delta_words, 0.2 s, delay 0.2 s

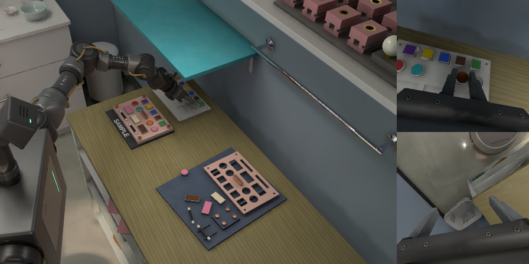R -55 1032 348, 0 100 0, -14 0 99, 110. L -40 1242 1501, 56 75 34, 52 -1 -85, 25. Base. Camera 1289, 0 69 72, 100 0 0

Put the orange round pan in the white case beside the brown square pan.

R right 0 L right 1 down 4 tipaway 0 close 6 B500500500
